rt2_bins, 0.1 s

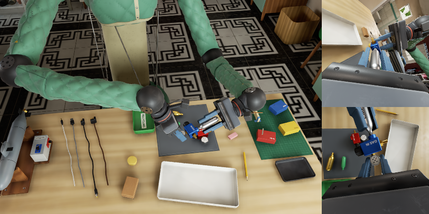R 857 73 135, 14 47 -87, 98 2 17, 27. L 853 158 154, 18 -96 -23, -65 -29 70, 31. Camera 1373 -118 920, -64 15 -76, 24 97 -2

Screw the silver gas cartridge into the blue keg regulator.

0 128 128 128 128 128 128 254 128 128 128 128 129 128 255
